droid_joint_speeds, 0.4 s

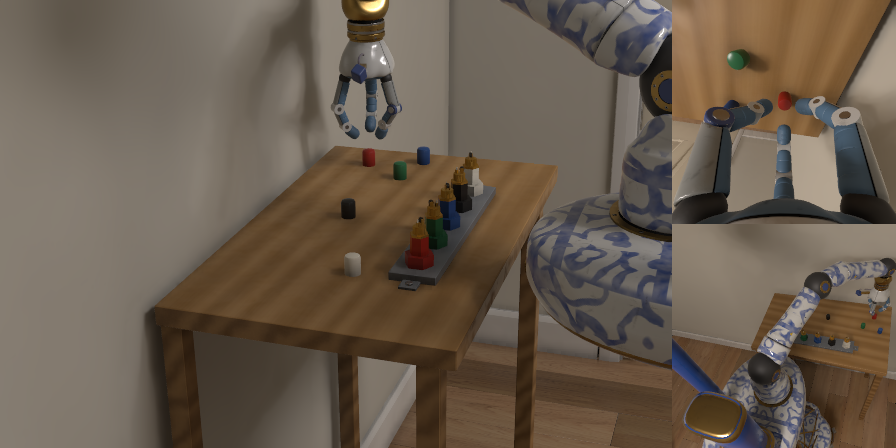R joints 19 63 -34 54 32 70 -30, 575 -344 66, 0 0 -100, 95 -31 0, 31, tips 0 -24 147, 21 12 146, -20 12 147. Torso joints 512. Base. Camera -12 1306 625, 34 -86 -38, -93 -35 -3

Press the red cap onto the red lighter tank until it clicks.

[0.03, 0.08, 0.02, -0.07, 0.01, -0.01, -0.09, 0.78, 0.000, 0.000, 0.000, 0.000, 0.000, 0.000, 0.000, 0.000, 0.000, 0.001, 0.000, 0.000, 0.000]
